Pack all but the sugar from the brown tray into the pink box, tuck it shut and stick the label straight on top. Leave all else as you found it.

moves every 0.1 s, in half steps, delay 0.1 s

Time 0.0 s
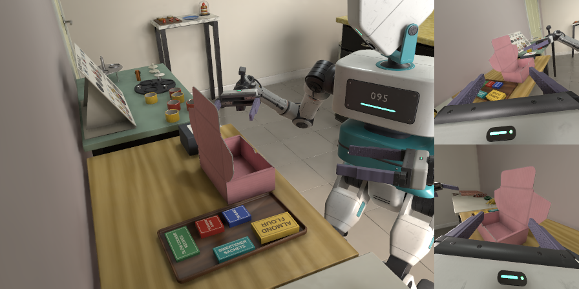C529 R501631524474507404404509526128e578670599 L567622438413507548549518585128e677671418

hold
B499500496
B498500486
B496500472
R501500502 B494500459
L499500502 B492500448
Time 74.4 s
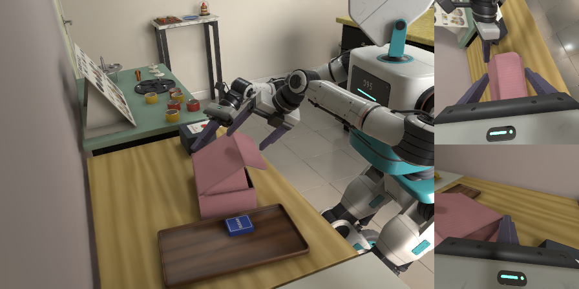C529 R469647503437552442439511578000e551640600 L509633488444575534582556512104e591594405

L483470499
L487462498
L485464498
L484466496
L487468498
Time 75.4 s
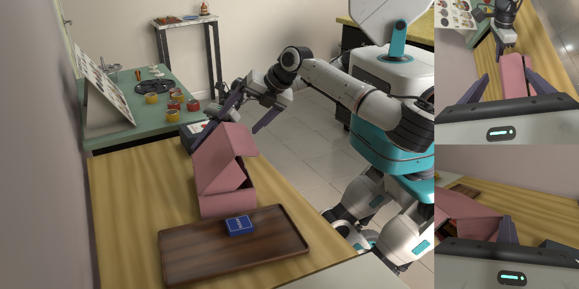C529 R469647503437552443439511578000e551640600 L505616486444576534582555512104e590588409

L478492509501500496500
L483498507
hold
hold
hold
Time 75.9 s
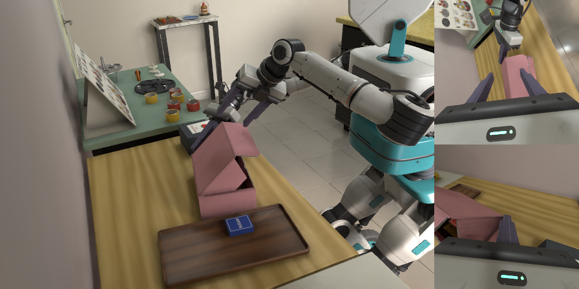C529 R469647503437552443439511578000e551640600 L502614488446577535584553512076e587586413

L498510499
L500520500499498498500
L500530500
L498536501
L496540499
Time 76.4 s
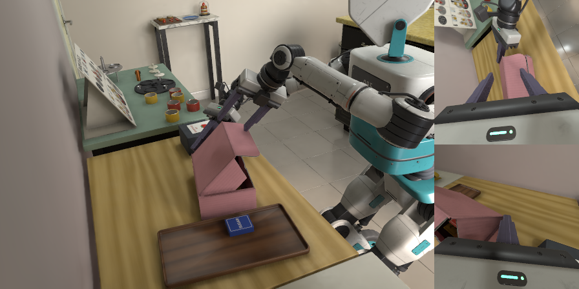C529 R469647503437552443439511578000e551640600 L502618488446577534584553513076e587587412

L493540498501500498500
L489536497502500493500
L487536498502500487500
L482534497502500479500
L482532497504500472500
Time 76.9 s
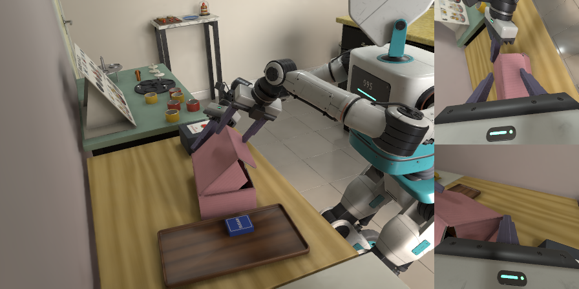C529 R469647503437552443439511578000e551640600 L500628488453581535588546513076e585592413

L482530495505500467500
L482528495505500467500
L482526497505500467500
L482522497503500470500
L484518496503498476500
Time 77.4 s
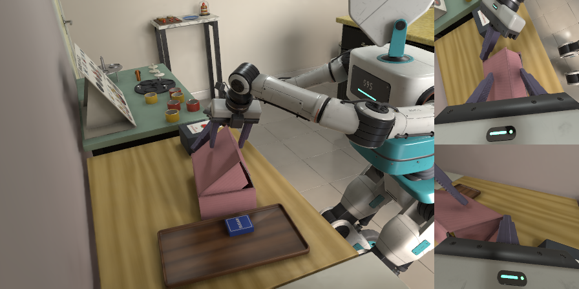C529 R469647503436552443439511578000e551640600 L496635487481590540598515514076e575594427

L487514498502498485500
L491508498500498494500
hold
hold
L496512499499500504500
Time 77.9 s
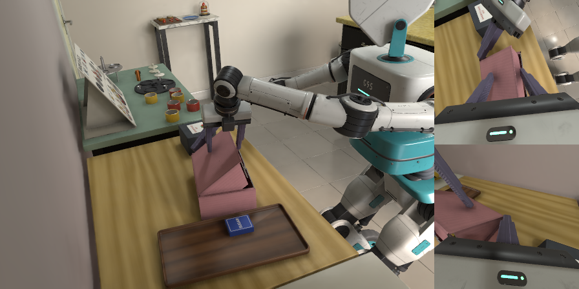C529 R469647503436552443439511578000e551640600 L494637487490591541599505515076e571594438

L496516499500500508500
L499522498498498513497
L504526499497498518496
L510526499498500515509
L515524500499500504515e517502468
